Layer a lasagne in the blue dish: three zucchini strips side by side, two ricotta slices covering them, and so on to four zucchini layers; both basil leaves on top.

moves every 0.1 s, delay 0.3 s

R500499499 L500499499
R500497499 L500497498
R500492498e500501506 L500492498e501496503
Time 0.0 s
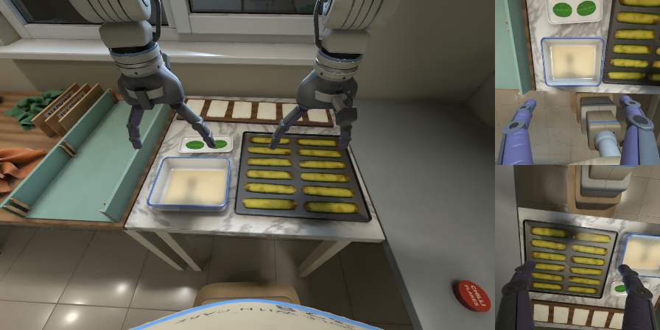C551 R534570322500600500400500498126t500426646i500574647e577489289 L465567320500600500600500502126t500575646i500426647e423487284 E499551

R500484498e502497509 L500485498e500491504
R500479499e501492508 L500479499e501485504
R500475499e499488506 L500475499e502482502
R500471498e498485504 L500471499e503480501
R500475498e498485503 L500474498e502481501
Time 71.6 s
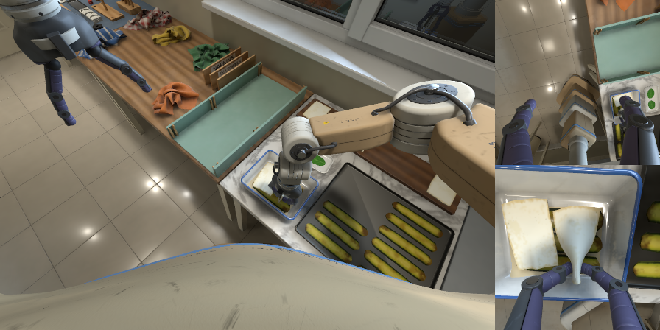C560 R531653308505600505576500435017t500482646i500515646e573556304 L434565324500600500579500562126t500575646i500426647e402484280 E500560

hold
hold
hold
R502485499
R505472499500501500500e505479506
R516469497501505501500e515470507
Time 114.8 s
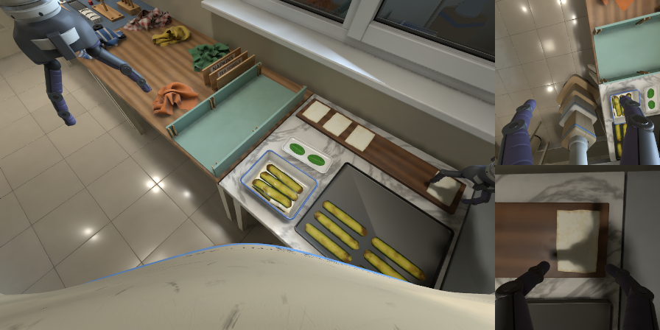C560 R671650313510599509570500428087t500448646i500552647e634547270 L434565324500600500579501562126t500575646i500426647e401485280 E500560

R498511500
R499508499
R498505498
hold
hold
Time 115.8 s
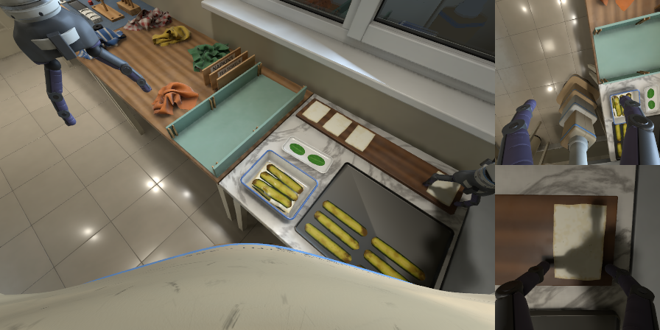C560 R671657313510599510570500429087t500448646i500552647e631553273 L434565324500600500579500562126t500575646i500426647e401485281 E500560

Rt500505500i500489500
Ri500494500
Ri500494500
hold
Rt500502500
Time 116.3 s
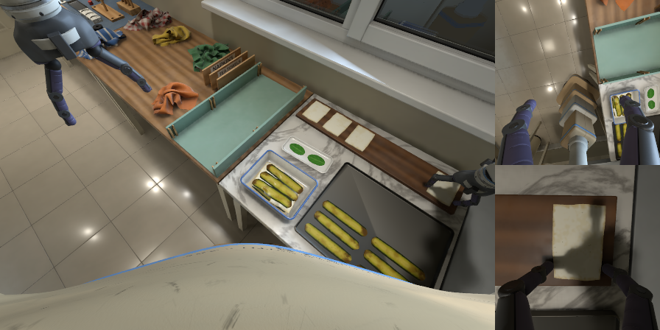C560 R671657313510599510570500429074t500454646i500545646e631553273 L434565324500600500579501562126t500575646i500426647e401485281 E500560

Rt500503500
Rt500502500
Rt500505500i500490500
Rt500509499i500485499
Rt500510499i500484499
Rt500510499i500485498
Rt500510499i500487498
Rt500509499i500489498
R499497498t500509499i500490499
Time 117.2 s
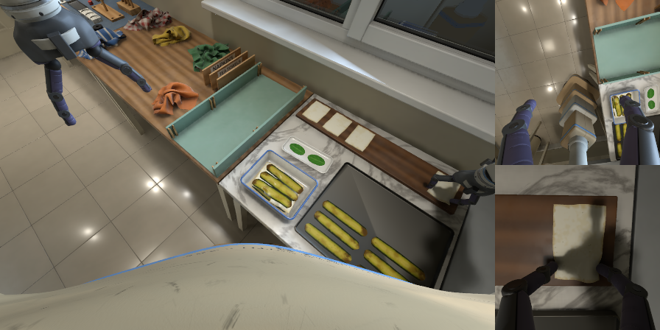C560 R671657313510599510570500429052t500464645i500532646e631553273 L434565324500600500579501562126t500575646i500426647e401485281 E500560

R499496498t500508499i500492499
R498496499t500507499i500493499
R498496499t500503500i500497500
Rt500500501i500501502
Rt500500501i500501502
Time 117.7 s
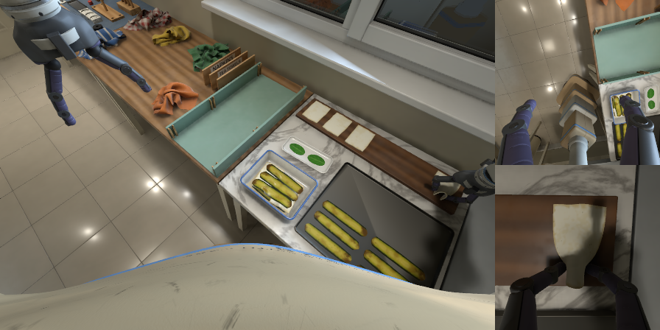C560 R671657313510599510570500429024t500477644i500518644e631553272 L434565324500600500579501562126t500575646i500426647e401485280 E500560

hold
Rt500502500i500498500
Rt500502500
Rt500502500i500498500
Rt500502500i500498500
Rt500502500i500498500
Rt500502500i500498500
Rt500502500i500497500
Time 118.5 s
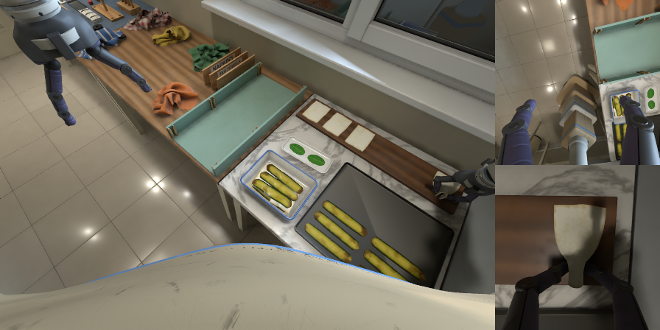C560 R671656313510599510570500429017t500482645i500515645e631553272 L434565324500600500579501562126t500575646i500426647e401485280 E500560

Rt500502500
Rt500502500i500497499
Rt500503500i500497499
hold
hold
Rt500502500i500498500
Ri500498500
Ri500498500
Rt500502499i500497499
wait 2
Ri500498500
R499495499
R499488499
R499478498t500502500
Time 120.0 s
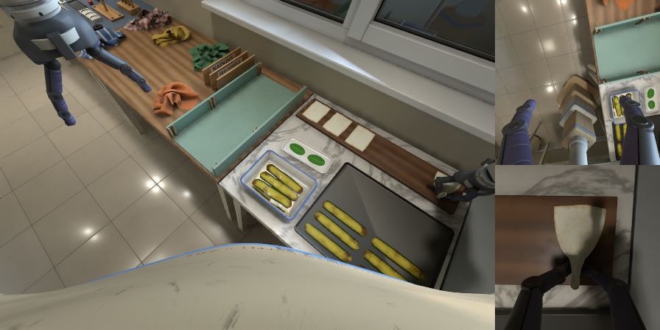C560 R671656313510599510570500429007t500487645i500510645e631553272 L434565324500600500579501562126t500575646i500426647e401485280 E500560

R498469498i500498499
R497459498
R495451499t500503499i500496499
R487450501t500504499i500495499
R474456504i500494498
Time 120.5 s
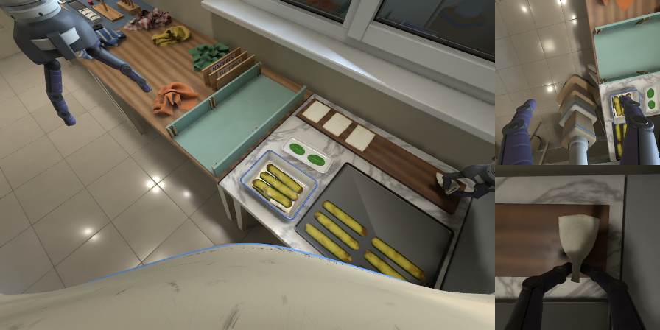C560 R670644313510599510570500429006t500487645i500510645e636543267 L434565324500600500579501562126t500575646i500426647e401485280 E500560

R462468507t500506498i500492497
R453482510499499501500t500507498i500490496
R447493511t500507497i500489495
R446500510t500507497
R446502510499500501500i500490496
